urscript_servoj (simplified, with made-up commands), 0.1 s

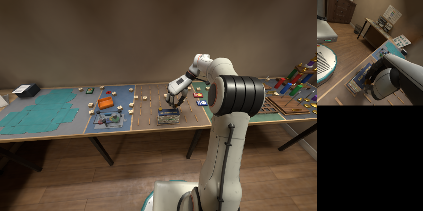R joints 5 27 81 -2 109 -156, 593 63 896, 0 0 -100, -34 94 0, 15, tips 21 47 176, 34 83 178, 8 82 177, -15 61 79, -31 60 72. Torso joints 362. Base. Camera 24 159 1433, 72 2 -69, 3 -100 0
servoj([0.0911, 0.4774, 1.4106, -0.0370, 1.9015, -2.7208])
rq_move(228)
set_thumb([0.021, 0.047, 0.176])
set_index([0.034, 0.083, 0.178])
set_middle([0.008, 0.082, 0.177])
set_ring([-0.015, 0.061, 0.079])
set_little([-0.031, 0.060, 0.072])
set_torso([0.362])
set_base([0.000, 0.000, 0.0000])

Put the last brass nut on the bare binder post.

servoj([0.0975, 0.4755, 1.4246, -0.0414, 1.9026, -2.7279])
rq_move(254)
set_thumb([0.022, 0.058, 0.173])
set_index([0.033, 0.076, 0.176])
set_middle([0.008, 0.078, 0.176])
set_ring([-0.015, 0.062, 0.079])
set_little([-0.031, 0.059, 0.072])
